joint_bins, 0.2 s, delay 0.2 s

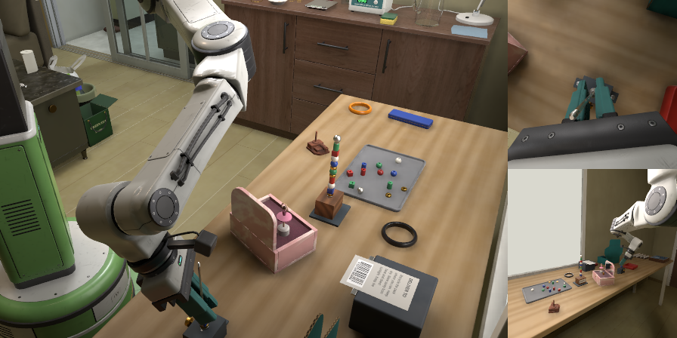R joints 85 85 105 52 -68 -87 64, 186 -616 844, 44 -21 -87, -43 -90 0, 15. Torso joints 394. Base. Camera 60 -1052 1413, 36 75 -56, 90 -43 0

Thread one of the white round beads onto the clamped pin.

128 128 128 128 128 128 128 81 128 128 128 128
